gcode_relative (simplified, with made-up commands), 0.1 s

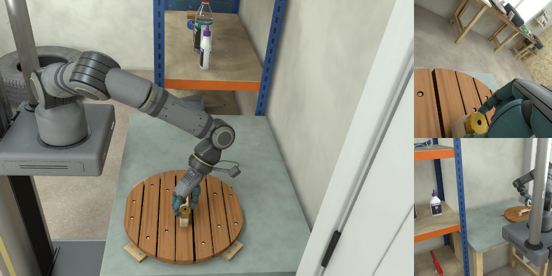R 412 -243 79, 1 1 -100, -80 -60 -1, 20, tips 13 17 104, 13 61 105, 5 37 60. Base. Camera 379 -878 759, 9 81 -58, 100 -6 7

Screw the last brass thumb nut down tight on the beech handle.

G91 G1 X0.4 Y-0.1 Z0.3 A-0.1 B0.6 C12.1 S19.8
